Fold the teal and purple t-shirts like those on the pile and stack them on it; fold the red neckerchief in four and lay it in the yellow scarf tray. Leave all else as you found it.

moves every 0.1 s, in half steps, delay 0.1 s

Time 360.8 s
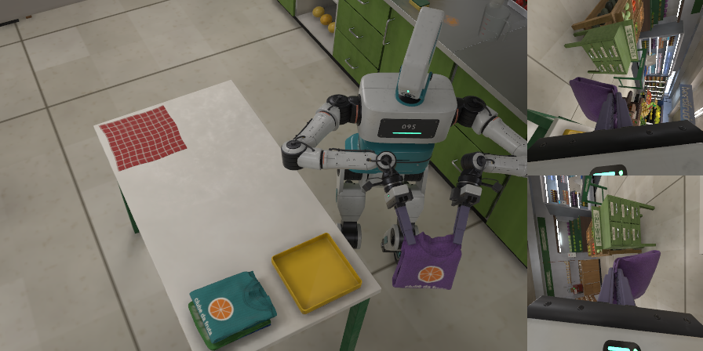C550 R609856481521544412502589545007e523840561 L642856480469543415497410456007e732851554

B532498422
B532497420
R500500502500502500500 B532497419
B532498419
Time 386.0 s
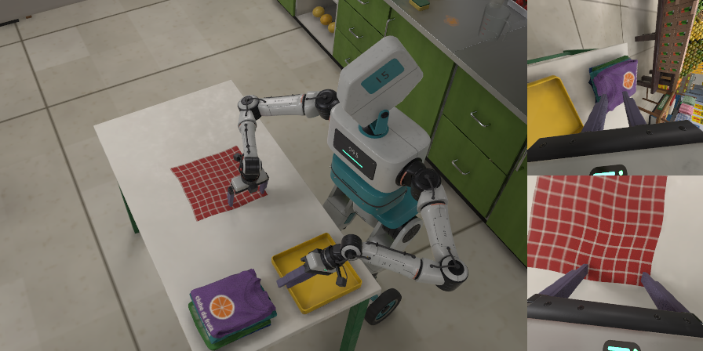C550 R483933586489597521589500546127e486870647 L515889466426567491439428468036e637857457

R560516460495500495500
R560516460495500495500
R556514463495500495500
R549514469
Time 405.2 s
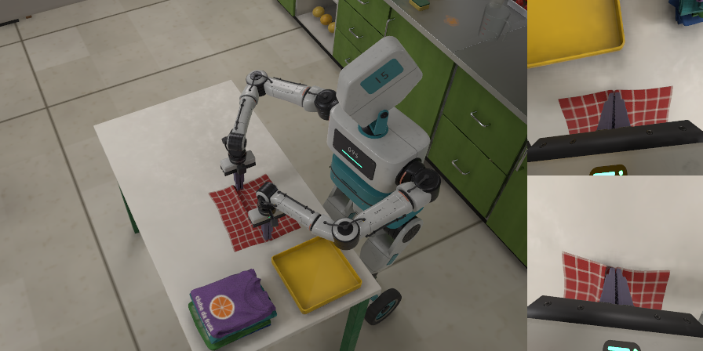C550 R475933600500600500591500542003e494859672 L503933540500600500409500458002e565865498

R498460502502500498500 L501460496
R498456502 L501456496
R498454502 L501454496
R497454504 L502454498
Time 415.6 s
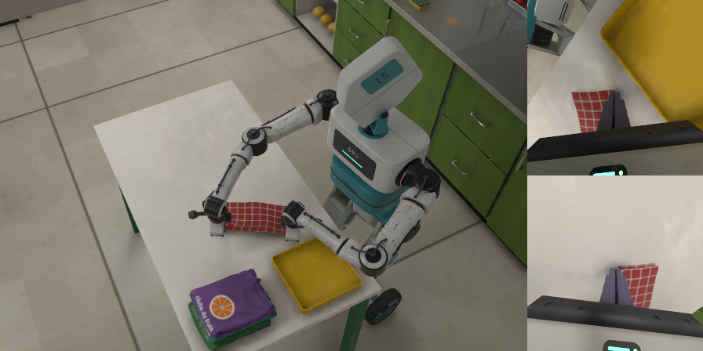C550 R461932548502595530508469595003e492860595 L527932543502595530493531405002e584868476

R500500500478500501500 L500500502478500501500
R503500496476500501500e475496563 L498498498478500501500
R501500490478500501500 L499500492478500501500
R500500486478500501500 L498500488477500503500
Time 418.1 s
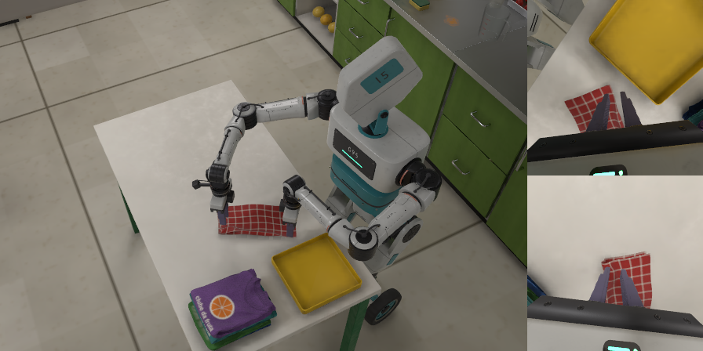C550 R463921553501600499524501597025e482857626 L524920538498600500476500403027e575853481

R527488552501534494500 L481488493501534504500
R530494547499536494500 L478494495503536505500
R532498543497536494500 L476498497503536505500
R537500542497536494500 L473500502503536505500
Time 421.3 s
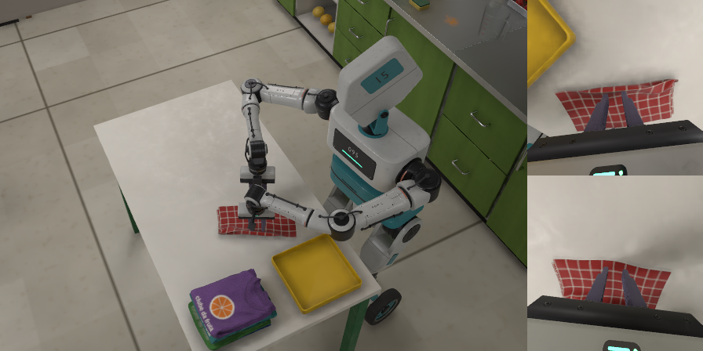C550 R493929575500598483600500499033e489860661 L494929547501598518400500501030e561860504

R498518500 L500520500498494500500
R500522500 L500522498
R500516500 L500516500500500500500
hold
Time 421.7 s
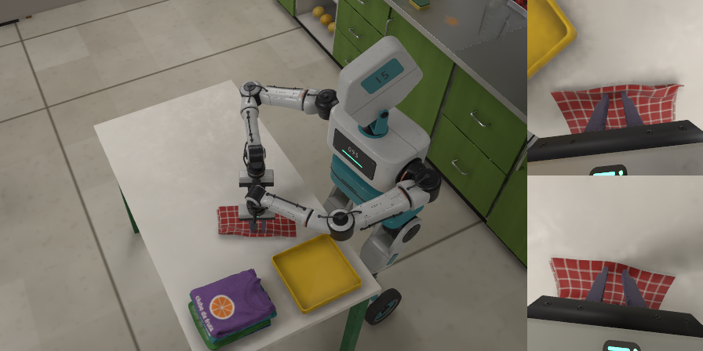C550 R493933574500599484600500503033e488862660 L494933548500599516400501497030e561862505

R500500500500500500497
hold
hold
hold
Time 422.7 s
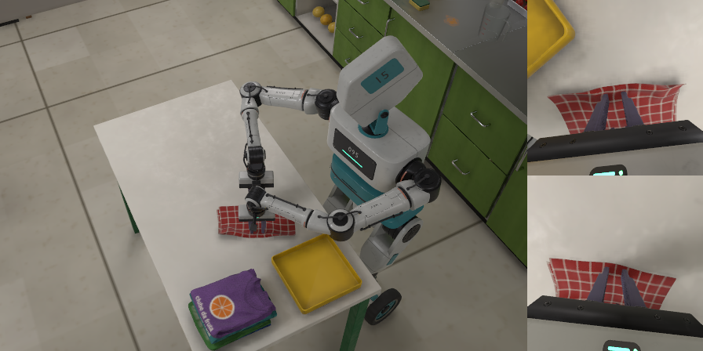C550 R493934574501599485600500503030e488862659 L493934548500599516400500497030e561862505

hold
R500506500498500500503
R500506500498500500497
R500506500500500500495 L500506500500500500497
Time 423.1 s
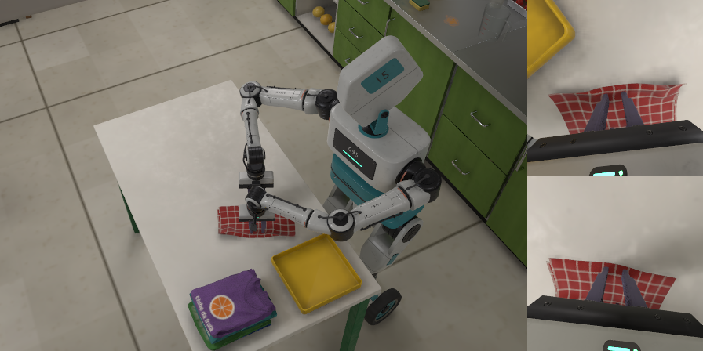C550 R493934574501599484600500503032e488862659 L493934548500599516400500497030e561862505

hold
hold
R500506500500500498497
hold
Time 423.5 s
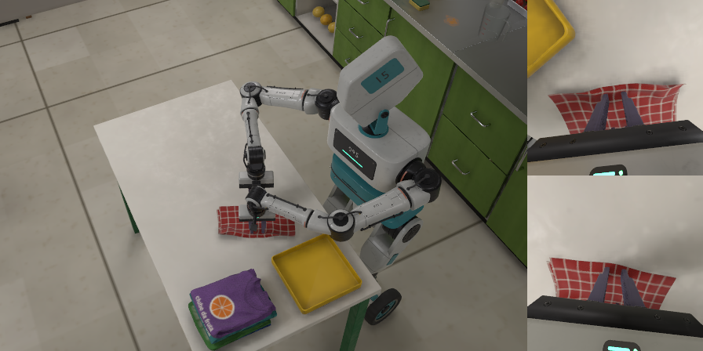C550 R493934574500599484600500503028e488862659 L493934548499599516400500497027e561862505

R500506500500500500500
hold
hold
hold
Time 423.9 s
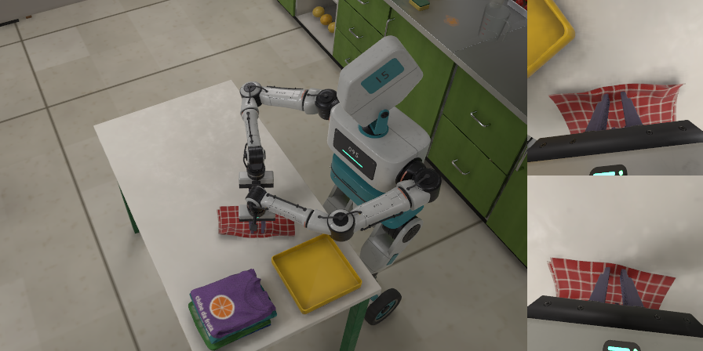C550 R493934574500599484600500503025e488862659 L493934548499599516400500497027e561862505

R500508500500500500503
L500508500
R502506500
L500506500
R500506500
R500506502500500498497
hold
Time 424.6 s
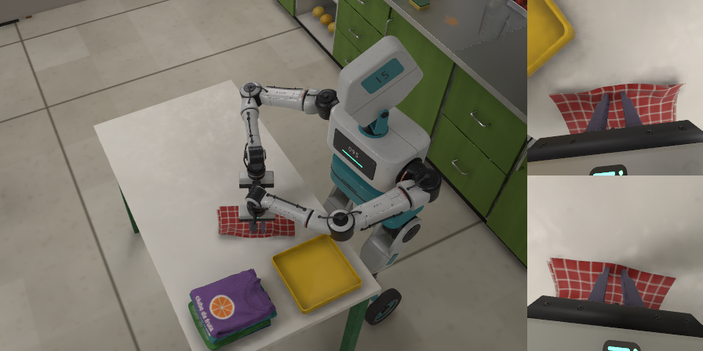C550 R493934574500599484600500503028e488862659 L493934548499599516400500497027e561862505

hold
R500506500500500500509
hold
hold
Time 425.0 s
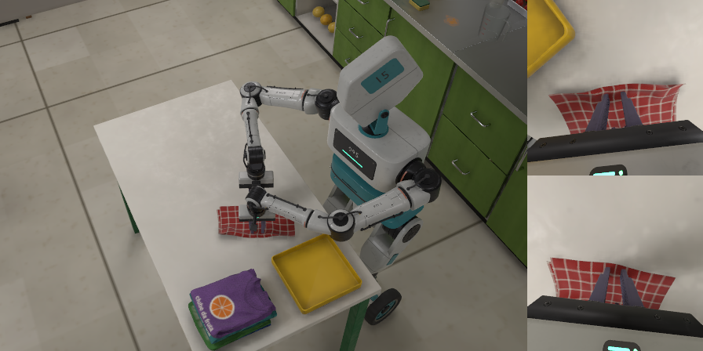C550 R493934574500599484600500503025e488862659 L493934548499599516400500497027e561862505

hold
hold
L500508500
hold
L500506500
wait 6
L500508500
hold
L500506500
hold
hold
hold
hold
hold
L500508500
hold
L500506500
hold
hold
hold
hold
L500508500
hold
L500506500
hold
R500506500500500498496 L500508500500500500495
hold
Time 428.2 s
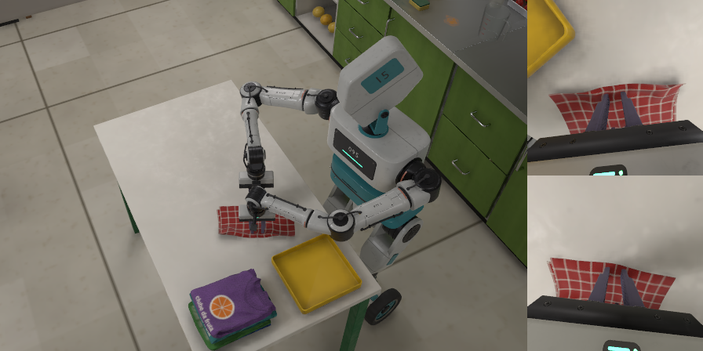C550 R493934574500599484600500503026e488862659 L493934548499599516400500497027e561863505

R500506500500500500500 L500506500
hold
L500506500500500500497
R502506502500500498497
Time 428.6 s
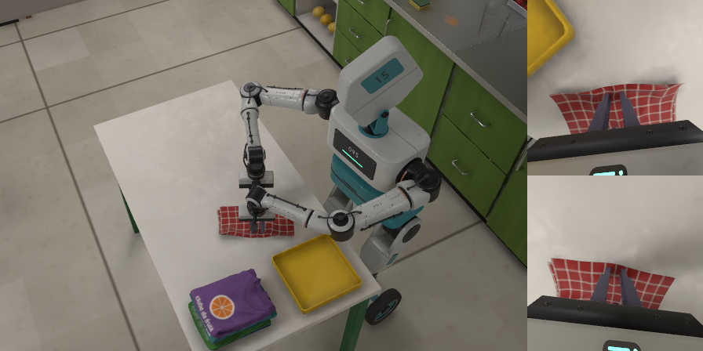C550 R493934574500599484600500503023e488862659 L493934548499599515400500497023e561863505

hold
L500508500
R502506500500500500497 L500506500500500500497
hold
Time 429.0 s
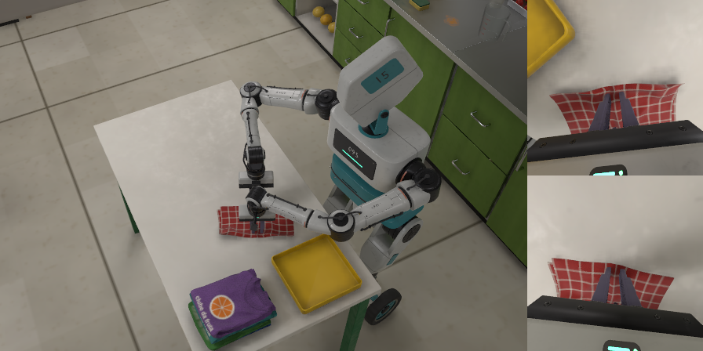C550 R493934574501599484600500503020e488862659 L493934548499599515400500497020e561863504

R500508502
hold
R502506502502500498495 L500508500500500500495
hold
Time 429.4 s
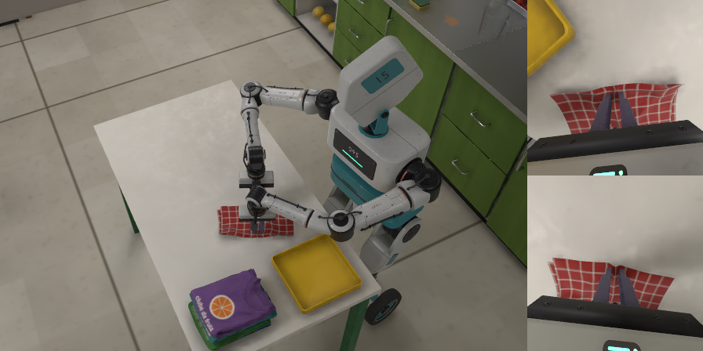C550 R493934574500599484600500503012e488862660 L493934548499599515400499497013e561863504

R500508500 L500506500500500500497
hold
R500506502500500500494 L498506500500500500495
R500506502500500500494 L498506500500500498495
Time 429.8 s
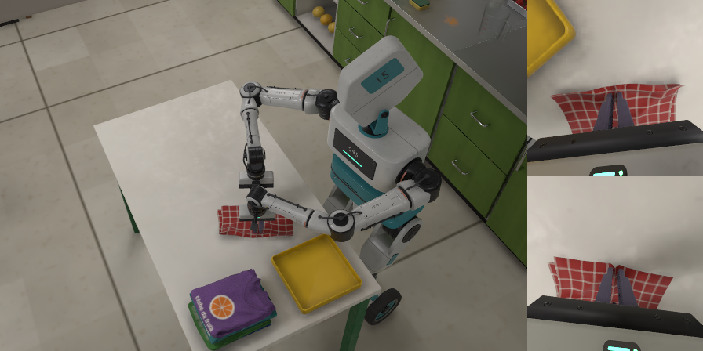C550 R493934574500599484600500503004e488862659 L494934548499599515400499497003e561863504

R502508502500500498495
L498508498500500500500
hold
R500506502
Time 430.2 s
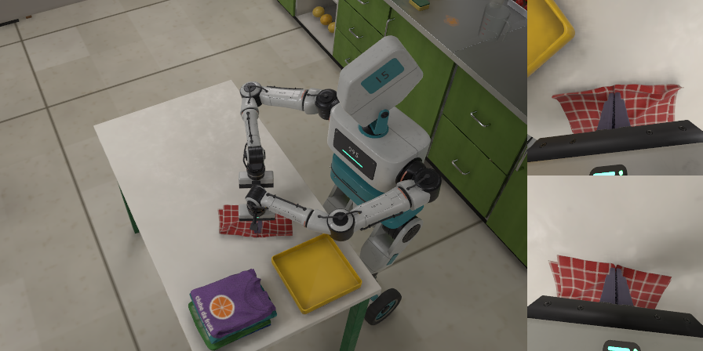C550 R493934574501599484600500503002e488862659 L493934548499599516400500497002e561863505

hold
R500508502 L500506498
hold
hold
hold
L498508498
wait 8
L500506498
hold
hold
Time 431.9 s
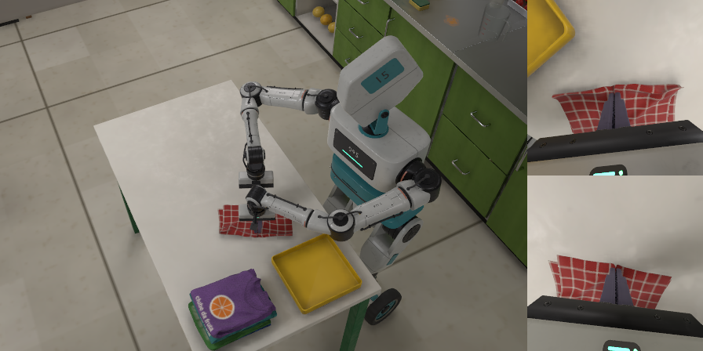C550 R493934574501599484600500503002e488862659 L493934548499599516400500497002e561863505

L500508498
R500506502
hold
R500508502
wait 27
R500500502502500500500 L499498496
R500490502 L499490496
R502480502 L500482498
R502474502 L500474498
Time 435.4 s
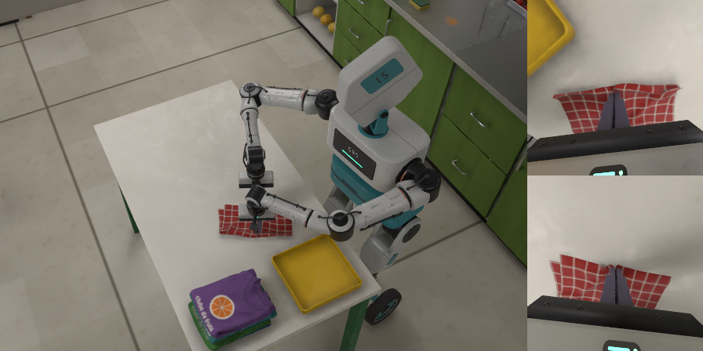C550 R493933574501599484600500503002e488862659 L493933548500599516400500497002e561862505

R500476502 L500474498
R500480502 L500478498
R500484502 L500484498
R500488502 L500488498
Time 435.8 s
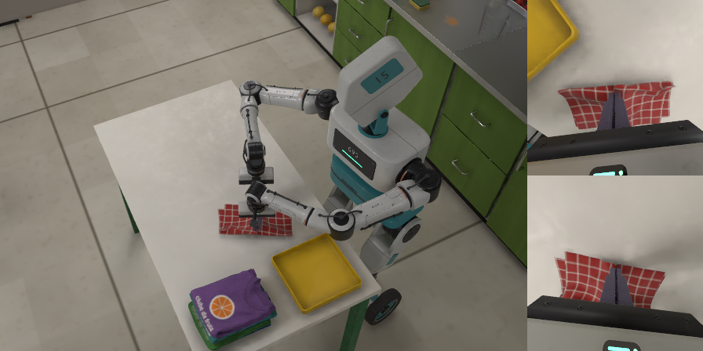C550 R493928574501599484600500503002e488860659 L493927548499599516400500497002e561860504

hold
hold
hold
R500510500 L500510498
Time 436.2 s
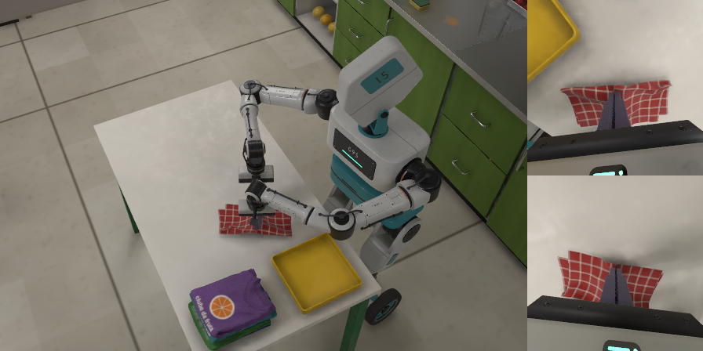C550 R493926574501599484600500503002e488860659 L493926548499599516400500497002e561859504

R500520500 L500520500498498498500
R500528500 L500526500
R500528500500500502500 L500526500500500500500
R500524500 L500524500
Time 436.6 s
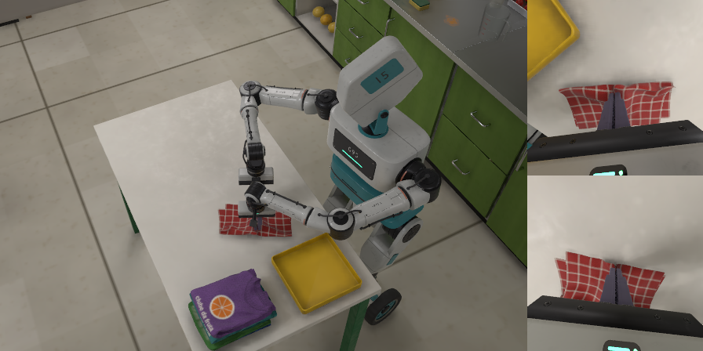C550 R493929574501599485600500503002e488861659 L493929548500599515400501496002e561861505

R500520500 L500520498
R500512502 L500512498
R500506502 L500506500
hold
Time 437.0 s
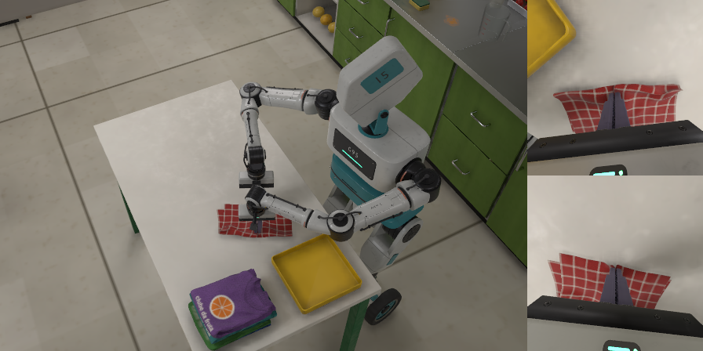C550 R493933574500599484600500503002e488863659 L493933548500599516400501497002e561863505

L500502500
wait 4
R500504500502500498500
R500502500502500498512 L500502500498500502512
R502502502
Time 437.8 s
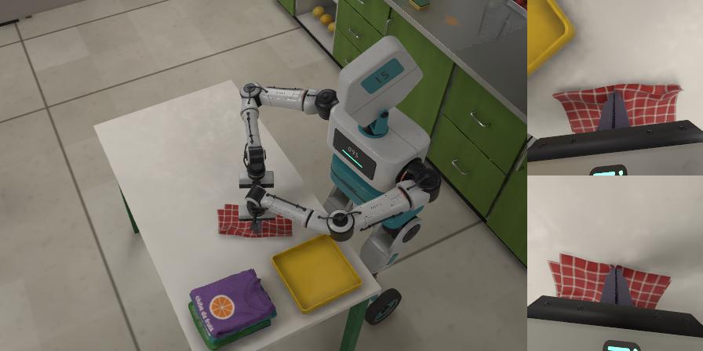C550 R493934574500599485600500503002e488863659 L493934548500599516400500497002e561863505

L500502500500500500500
hold
hold
hold
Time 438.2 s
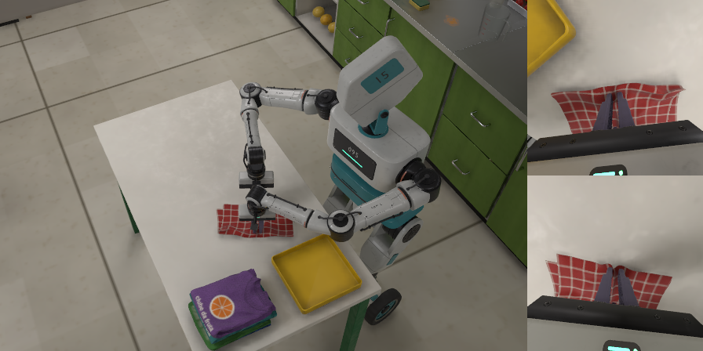C550 R493934574501599485600500503014e488863659 L494934548499599515400500497014e561863505

hold
hold
hold
R498500500
hold
hold
R500502500
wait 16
R500500500
hold
R500502498
hold
hold
R500500500
hold
R500502500
hold
hold
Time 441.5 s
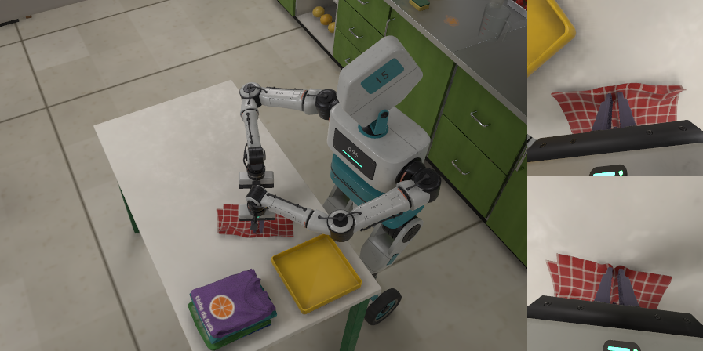C550 R493934574501599485600500503014e488863659 L494934548499599515400500497014e561863505

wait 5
R500500500
hold
R500502500
hold
hold
hold
R500500500500500500510 L498502500500500500510
hold
hold
R498502500 L500502498
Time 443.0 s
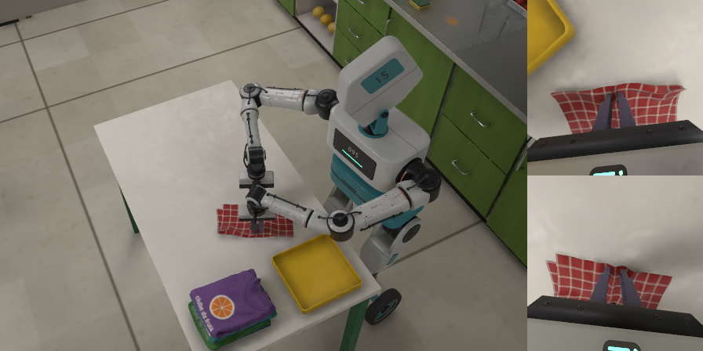C550 R493934574501599485600500503024e488863659 L493934548499599515400500497023e561863505

hold
hold
R500502500500500500510 L500502500500500500510
hold
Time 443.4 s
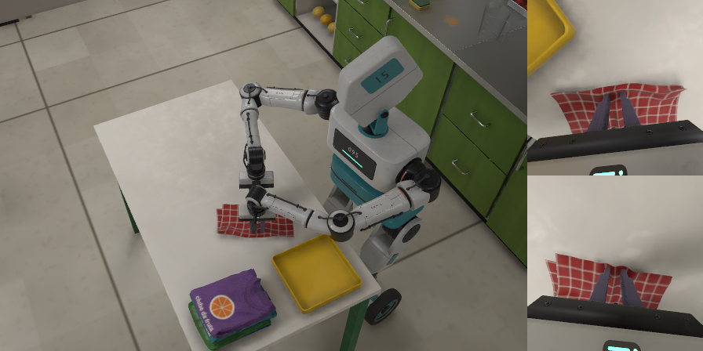C550 R493934574501599485600500503033e488863659 L493934548499599515400500497033e561863505

hold
hold
R500502500500500500510 L500502500500500500511
hold
hold
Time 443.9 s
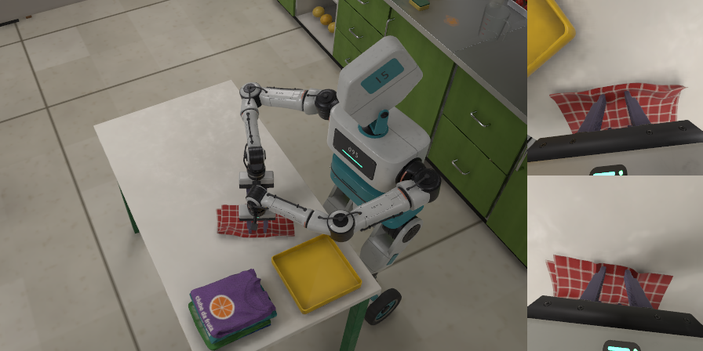C550 R493934574500599485600500503044e488863659 L493934548499599515400500497044e561863505

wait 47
R500502500500500500508 L500502498500500500508
hold
hold
hold
hold
hold
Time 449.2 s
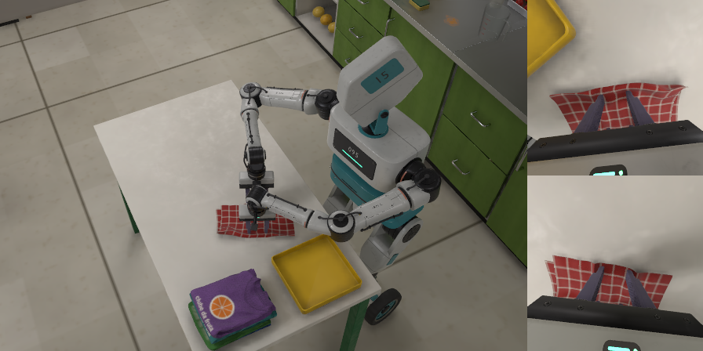C550 R493934574500599485600500503052e488863659 L494934548499599515400500497052e562863504

hold
hold
L498500500
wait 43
R498500502
hold
hold
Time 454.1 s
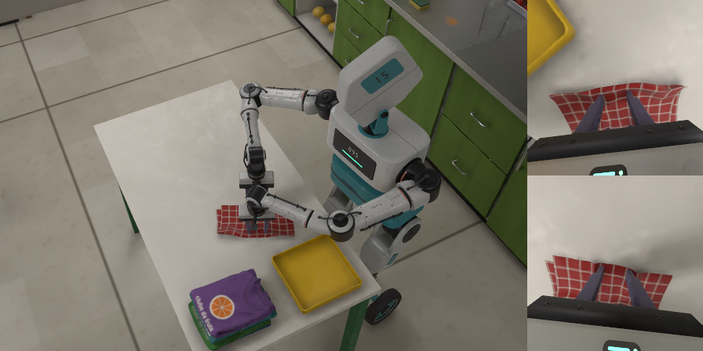C550 R493934574500599485600500503052e488863659 L493934548499599515400500497052e561863505

hold
hold
R500490498 L500490498502500498500
R501480496502500500497 L503480496504500499497
R501474490508500499500 L503472492508500501500
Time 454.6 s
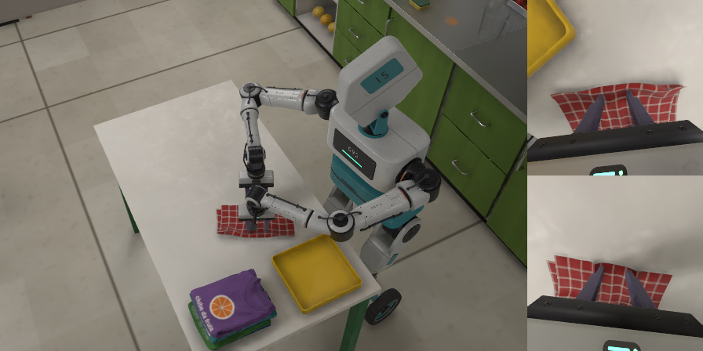C550 R493932574500599485600500503052e488863659 L493932547500599516400500497052e561863505

R500472486512500500500 L502472488512500502500
R501478482514498500500 L500472484514500500500
R501488478514500502500 L500474484514500500500
R501496478512500502500 L500480484512500500500
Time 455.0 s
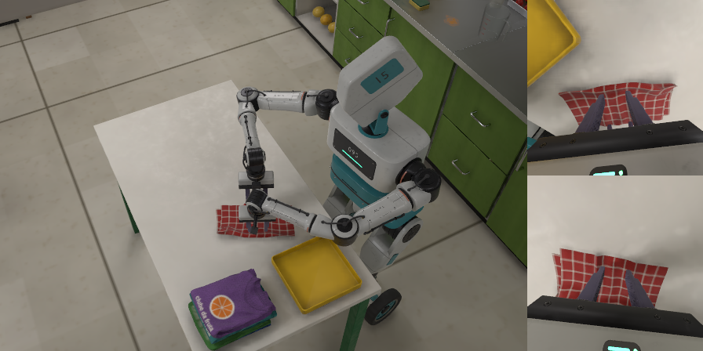C550 R493927571501600494600500503049e485861651 L494926545499597525400500497049e563862500

R499500478510500501500 L500486488510500499500
R500500486 L499492492
R501500496 L500498498502500500500
hold
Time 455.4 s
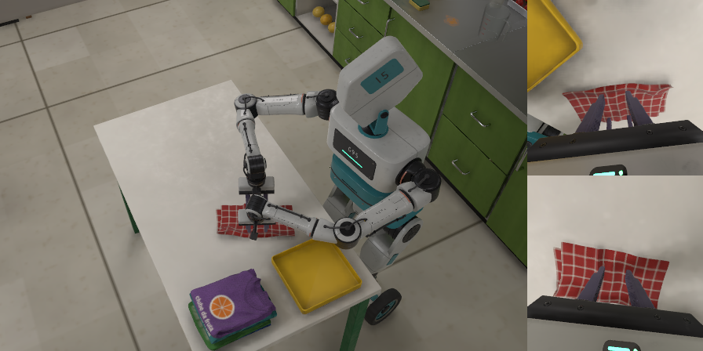C550 R493927567500600500600500503049e483862641 L494923542499595531400500497049e565862497

hold
R497508495500500498496
R493516491500500498493
R495522491
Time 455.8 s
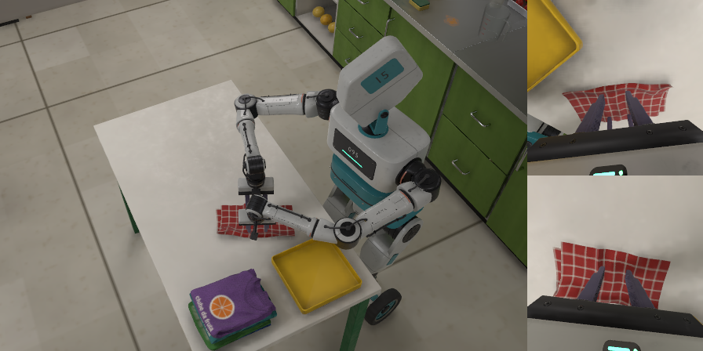C550 R492928566501600500600499503049e484862641 L494923542499595531400500497049e565862497

R497524494500500500491
R498522498
R498518498
R500512500
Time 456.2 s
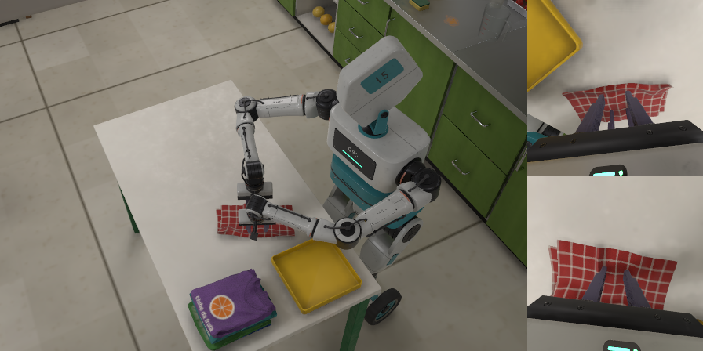C550 R492933565501600500600499503040e484864640 L494923542499595531400500497049e565862497

hold
hold
hold
R500502500500500502500
R500506500
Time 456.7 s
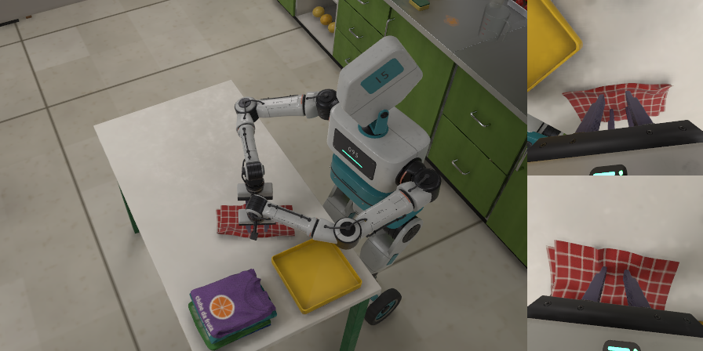C550 R492934565501600500600499503040e484865640 L494923542499595531400500497049e565862497

R500508500
hold
R500508502
hold
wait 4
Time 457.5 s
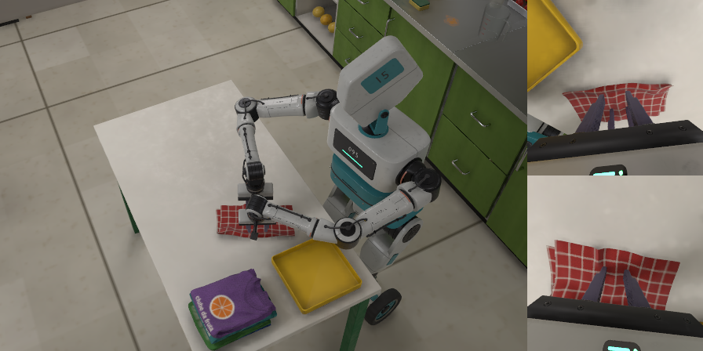C550 R492934565500600500600500503040e484865640 L494923542499595531400500497049e565862497

R500506500500500500495
R502506500
R504508501500500500490
R506508501
R506506503500500500495 L500500500
R508506501
